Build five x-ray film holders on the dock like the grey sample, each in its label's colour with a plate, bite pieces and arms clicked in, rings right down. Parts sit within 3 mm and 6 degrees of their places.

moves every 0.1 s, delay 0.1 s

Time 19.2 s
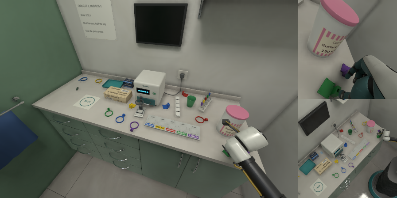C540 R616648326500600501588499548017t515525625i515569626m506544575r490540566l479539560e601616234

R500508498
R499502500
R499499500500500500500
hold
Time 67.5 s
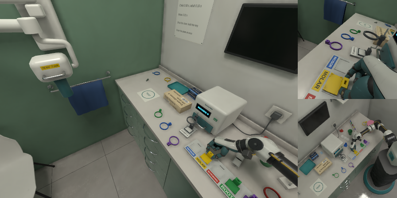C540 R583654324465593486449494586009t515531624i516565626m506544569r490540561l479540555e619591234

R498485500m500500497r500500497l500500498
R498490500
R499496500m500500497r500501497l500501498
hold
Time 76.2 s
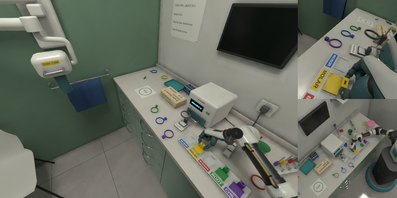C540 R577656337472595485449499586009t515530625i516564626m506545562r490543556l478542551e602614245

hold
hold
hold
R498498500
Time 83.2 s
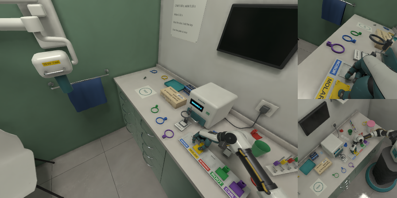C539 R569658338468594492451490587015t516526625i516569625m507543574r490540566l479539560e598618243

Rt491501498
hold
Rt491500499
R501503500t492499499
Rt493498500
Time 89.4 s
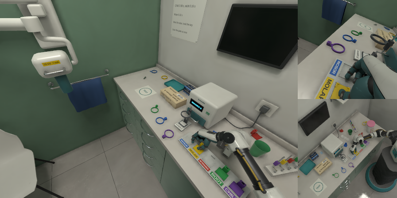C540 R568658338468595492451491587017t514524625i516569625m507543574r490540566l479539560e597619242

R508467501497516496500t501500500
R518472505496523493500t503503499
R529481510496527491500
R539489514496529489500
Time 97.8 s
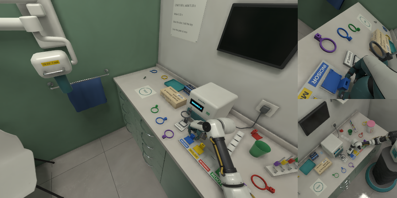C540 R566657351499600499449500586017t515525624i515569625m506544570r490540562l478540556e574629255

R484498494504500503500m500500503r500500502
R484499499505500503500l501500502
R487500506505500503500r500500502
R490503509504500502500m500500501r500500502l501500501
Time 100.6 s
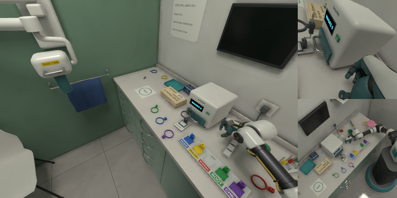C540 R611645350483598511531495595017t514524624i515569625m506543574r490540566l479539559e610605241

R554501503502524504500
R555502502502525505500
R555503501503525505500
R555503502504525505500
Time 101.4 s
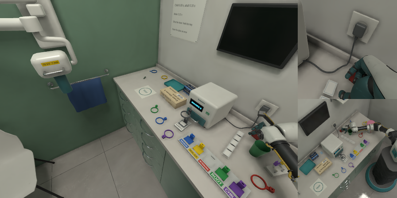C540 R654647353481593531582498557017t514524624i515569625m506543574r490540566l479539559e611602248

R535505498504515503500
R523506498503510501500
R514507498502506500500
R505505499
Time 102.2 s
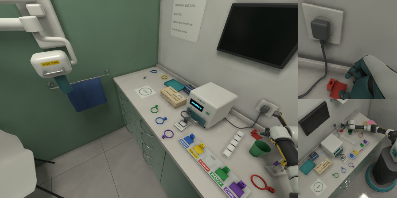C540 R673651352485590541594500535017t514524624i515569625m506543574r490540566l479539559e608603258

hold
R498498498
hold
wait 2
R496499507
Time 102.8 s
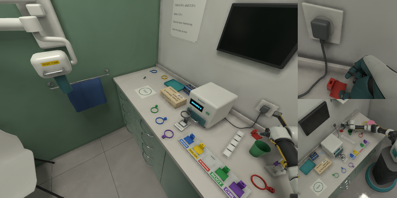C540 R672651352485590541594500535017t514524624i515569625m506543574r490540566l479539559e608603258

R493501515
R490506520500501500500
R491510520
R493513513500501500500
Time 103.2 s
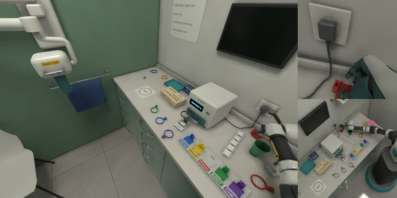C540 R670653358485590541594500534017t514524624i515569625m506543574r490540566l479539559e602604268

R496512505
R499510499
R499506498
R498503497
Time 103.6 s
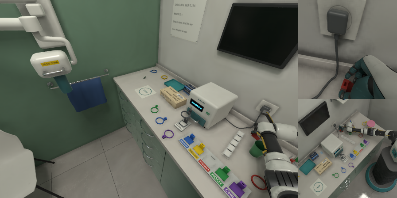C540 R670659361485590541594501534017t514524624i515569625m506543574r490540566l479539559e599603273

hold
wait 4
R499497498
hold
hold
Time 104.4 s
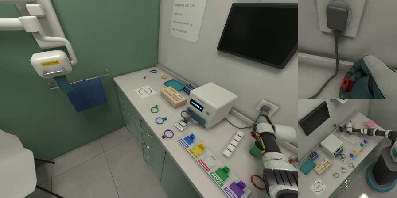C540 R670660361485590541594500534017t514524624i515569625m506543574r490540566l479539559e599603273

R498497498
hold
hold
Rt501505500i500495500
hold
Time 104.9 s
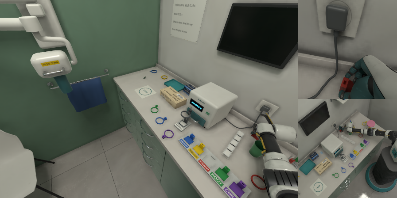C540 R670660361485590541594500534017t514525624i515569625m506543574r490540566l479539559e599603273

Ri500495500
Rt500504500i500495500
Rt500502499i500497499
Rt501506498i501493498m500500498r500500498l500500499
Rt501511497i502489497m500500497r500500497l500500497
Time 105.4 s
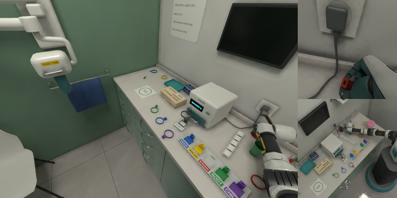C540 R670660361485590541594500534010t515529625i515565626m506543574r490540566l479539559e599603273

Rm500500497r500500497
R498495498t501512497m500500497r500500497l501500497
R498490498i501489497m500500497r500500497
R498486498m500500497r500500497l501501498
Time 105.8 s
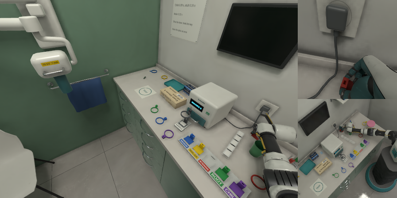C540 R670659361485590541594500534009t515530624i516564626m506544570r490540562l479539556e599604272

R498484499t501511497m500500497r500500497l500500498
R498486499
Rm500500497r500501497l500500498
hold
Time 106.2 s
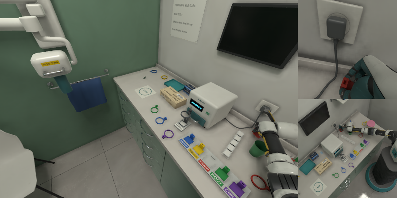C540 R669654361485590541594500534009t515530624i515564626m507544567r490540559l479540553e601603270

Rm500500497
Rm500501498r499501499l500501499
R498496498
R496491497499501501500
R492486496496503502500m500500499r500502499l500501499
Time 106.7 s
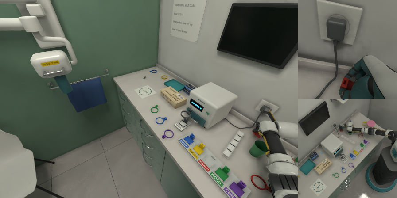C540 R669654361485590541594500534010t515530624i515564626m507545563r490541557l478541551e601604269

R485485495492506503500
R477488493489509504500
R468491493488512504500
R461491493488514504500
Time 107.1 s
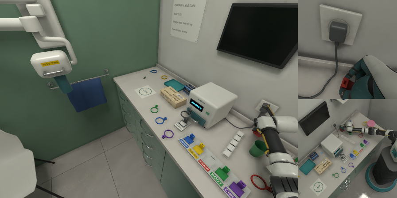C540 R664650359484593534596507526009t515530624i515564626m507545563r490543556l478542551e601604268

R453489494491514502500
R448487496495513500500
R445487498500510498500
R447487500504506498500
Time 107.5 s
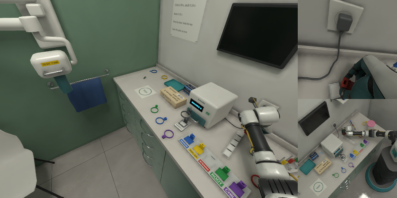C540 R647646356488596525599511505009t515530624i515564626m507545562r490543556l478542551e595610269

R455488500506503499500
R467491499505501500500
R481495499503500501500
hold
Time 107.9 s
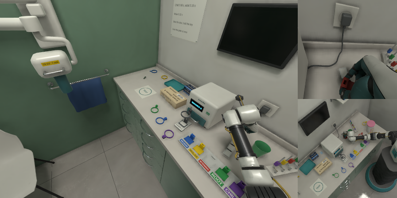C540 R628641357492594533600509500009t515530624i515564626m507545562r490543556l478542551e588618265

hold
hold
hold
hold
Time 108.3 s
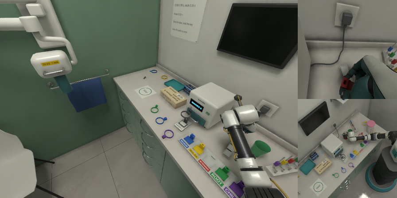C540 R628641357491594533600510500009t515530624i515564626m507545562r490543556l478542551e588618265

R498498500
hold
R499499501
R499499500
hold
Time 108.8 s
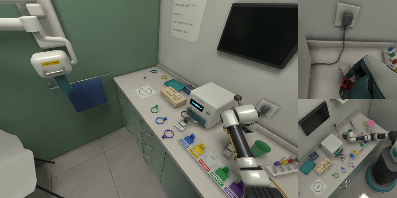C540 R627642357491594533600510500009t515530624i515564626m507545562r490543556l478542551e587618266

hold
B501502498
B505507491
B512514482
B518522473
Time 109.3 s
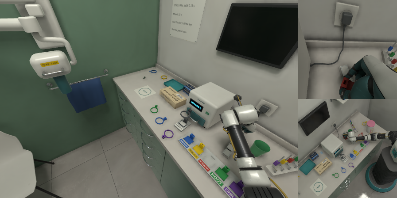C539 R627642358490594533599510500009t515530624i515564626m507545562r490543556l478542551e585618267

R496498503500500499500 B524529464
B529535456
B534541449
B538545443
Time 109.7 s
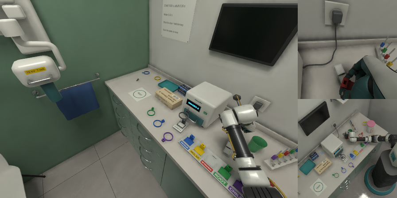C539 R626641358491594534600509500009t515530624i515564626m507545562r490543556l478542551e586619267

B541547439
B543550436
R500500501 B545552433
B546552433
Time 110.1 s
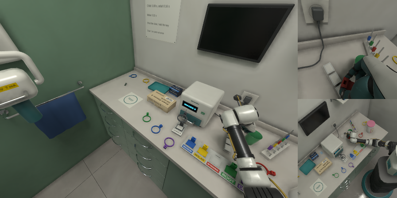C539 R627641357491594534600509500009t515530624i515564626m507545562r490543556l478542551e585618266

B544550435
B542548437
B539545442
B536542447
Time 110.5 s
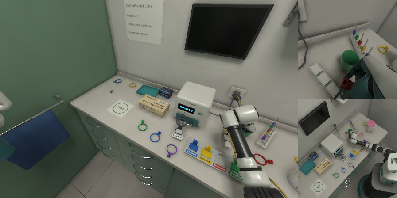C540 R628641357491594533600509500009t515530624i515564626m507545562r490543556l478542551e587618266

B531537453
B526531460
B520524469
B514517479
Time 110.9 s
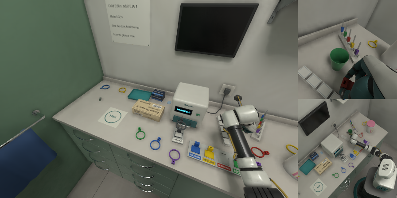C540 R628641357491594533600509500009t515530624i515564626m507545562r490543556l478542551e589618265

B507509488
hold
hold
hold
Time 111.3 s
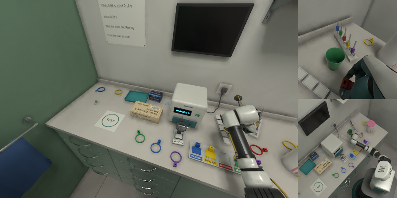C540 R628641357491594533600509500009t515530624i515564626m507545562r490543556l478542551e589618265

hold
hold
hold
hold
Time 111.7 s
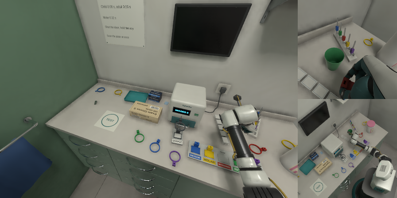C540 R627641357491594533600509500009t515530624i515564626m507545562r490543556l478542551e587618266

hold
Rt500510497i502488496
hold
R498498499
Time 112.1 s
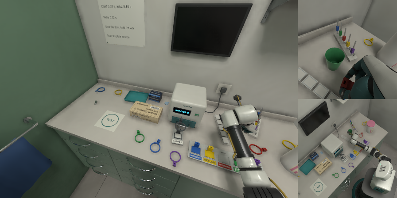C540 R627641357491594533600509500009t515530624i515564625m507545562r490543556l478542551e587618266

R493500495500502499500
R487502489501504498500
R479504481502506497500t501512497i501490497
R472506475502508497500
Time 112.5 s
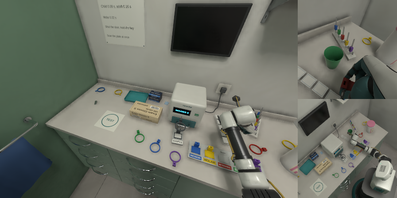C540 R625642355493594534600508497010t514529624i516563625m507545562r490543556l478542551e586620264

R467509468503510497500
R466510464503511496500
R468512460503512496500
R472513459503511496500
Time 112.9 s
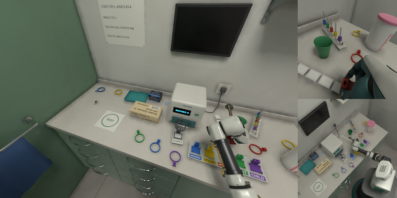C540 R612646341505592539598503482010t514529624i515563625m507545562r490543556l478542551e574631250

R478512464503509496500
R483511469502508497500
R488510479501505498500
R492510487500503499500
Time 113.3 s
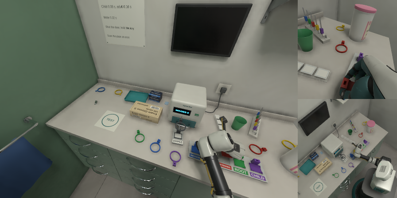C540 R604652327514590541595499469010t514529624i515563625m507545562r490543556l478542551e565635239

R496506494
hold
hold
hold
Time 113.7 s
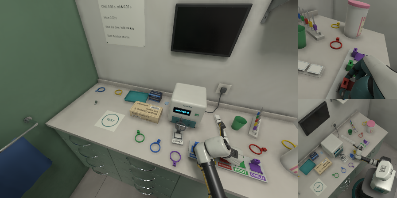C540 R603654325515590541595498468010t514529624i515563625m507545562r490543556l478542551e564636237

hold
R499499501
hold
R500499501
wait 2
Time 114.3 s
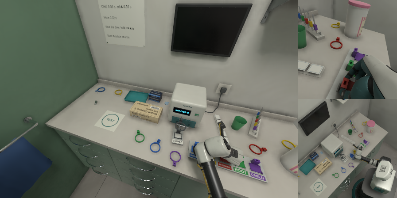C540 R603654325515590541595498468010t514529624i515563625m507545562r490543556l478542551e564636238

hold
R499501500502502501500
R499503501503503502500t502512497
R499503502502503502500
R499502502
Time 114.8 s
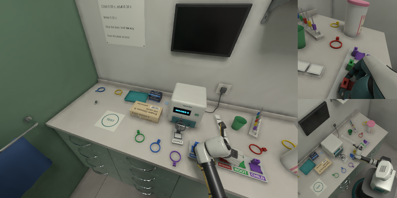C540 R603655326515589543594501466010t515529624i515563625m507545562r490543556l478542551e564636238

R499501501
R499501500
R499501500
R499501500
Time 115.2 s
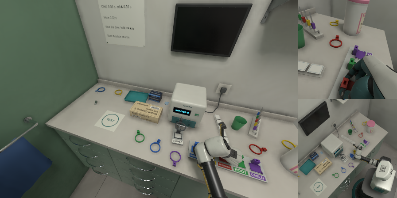C540 R603656326515589543594502465010t515529624i515563625m507545562r490543556l478542551e564636238

hold
hold
Rt501506499i501495499
Rt499500500i500499500
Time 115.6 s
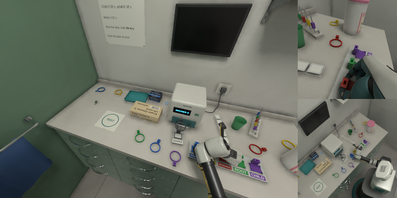C540 R603657326515589543594502465010t515529624i515563625m507545562r490543556l478542551e564636238

Rt500498500i500502500
Rt500496500i500504500
hold
Rm500500501r500499501l500500501
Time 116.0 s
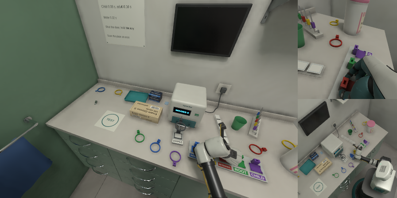C540 R603657326514589543594502465015t515525624i515567625m507545562r490543556l478542551e564636238

Ri500502500m500499506r500498504l500498504
Rm500499508l501497504
R498498497m500499507r500499506l500499504
R496499492499500498500m500500505l501500502
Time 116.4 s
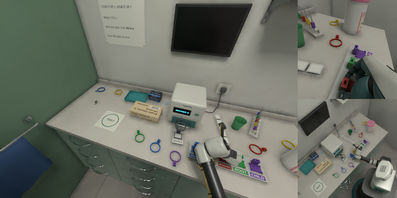C540 R603657326515589543594502465016t515525624i515569625m507543570r490541561l478539555e564636237

R496499487498500496500r500499504l501500502
R497499485498500495500m500500502r500499503
R501499486498500494500m499500502r500500502l500500502
R508500489498500494500r500500502l500500502
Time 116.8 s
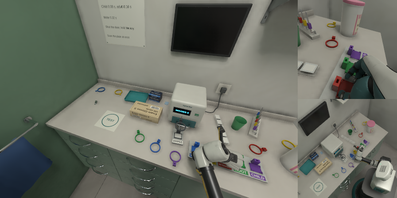C540 R603657320520589540593494465017t515525624i515569625m506543573r490540565l479539557e562636232

R510503494498500495500
R507509498l500500501
R502512499l500500501
R500513499
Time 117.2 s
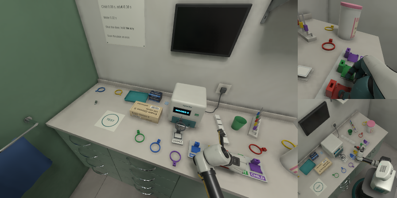C539 R606659318524589539593490465016t517525624i516569625m506543574r490540566l478539559e564636230

R500514501
Rt496498501
R502512502t495497501
R502512502498500499500t494497502
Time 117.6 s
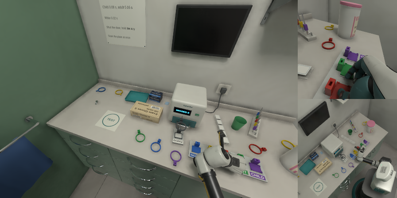C539 R607659319524588540593491465015t518527623i516569625m506543574r490540566l478539559e565636231

Rt494496502
Rt493496502
R502512501t493495501
R503507501
R502500500t492494501
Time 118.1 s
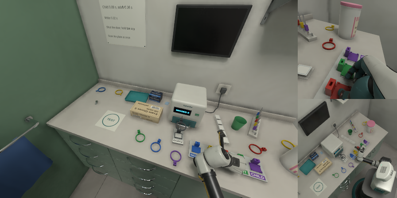C539 R607659319524588541593491466015t517526624i516569625m506543574r490540566l478539559e565636231

R500490497t492494501
R496482493
R492477488501500499500t498499500
R490480485t504503499
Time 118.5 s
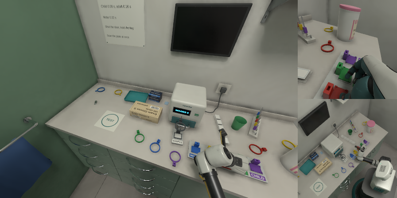C540 R605653315524589540593490465020t510521625i516569625m506543574r490540566l478539559e564635228

R491485485502500500500t505503499
R494490489
R497495495t502501500
hold
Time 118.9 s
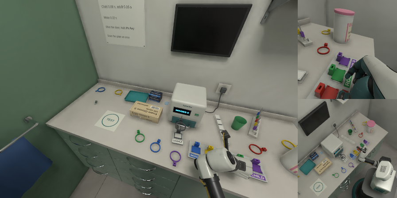C539 R603649311524588541593491465017t515524624i516569625m506543574r490540566l478539559e564635224

hold
hold
hold
Rt500499500i499502500
Rt500491502i499511502
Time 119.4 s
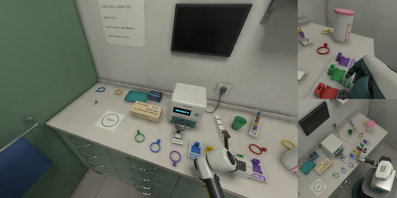C540 R603649311524588541593491465017t515524625i515570625m506543574r490540566l478539559e564635224

Rt500478501i499523501
Rt500470499i500530498
Rt500473497i501524497
Ri501513497
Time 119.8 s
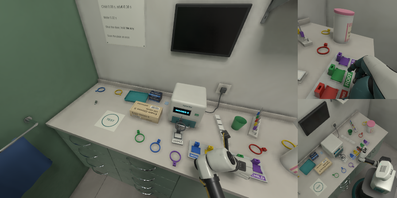C540 R603649311524588541593491465057t515499625i515598626m506543574r490540566l478539559e563635224

hold
hold
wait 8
Rt500508502i500496501
Rt500516501i499488501
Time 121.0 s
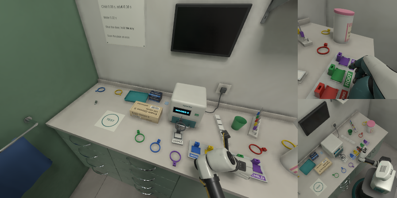C540 R603649311524588541593491465070t515488623i515602625m506543574r490540566l478539559e564635224

Rt500515500
Rt500510496i500494498
Rt500509490i500494490
Rt501511484i501490484
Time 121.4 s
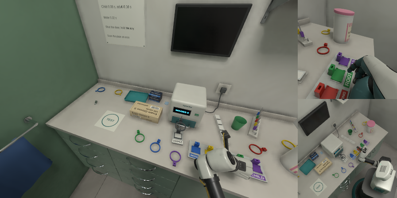C540 R603649311524588541593491465045t515506622i515589625m506543574r490540566l478539559e564635224

Rt501510486i501490484
Rt499503497i500496497
Rt500509498i501492499m501500498r500500498l501500499
Rt500502499i500500499m501500500r500501500l501500500
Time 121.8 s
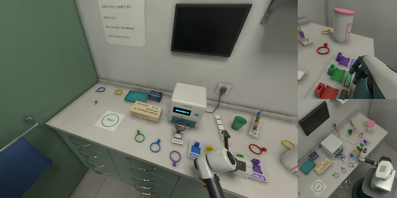C540 R603649311524588541593491465029t516516610i515578611m506543574r490540566l478539559e564635224

Rt500508497i501492496m500500499r500500499l500500499
Rt501516493i503483490m500500497r500500497l500500498
R499498501t500498499i500501499m500500501r500500501l500500501
R501499504499496501500
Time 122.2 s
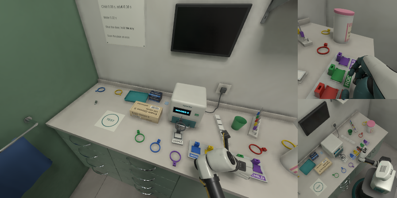C540 R603649311524588541593491465008t516530605i518563604m506543572r490540564l479539558e564635224

R503499509499491502500t500489502r500500502
R506499515498485503500
R508499520497480505500
R509499525495475505500
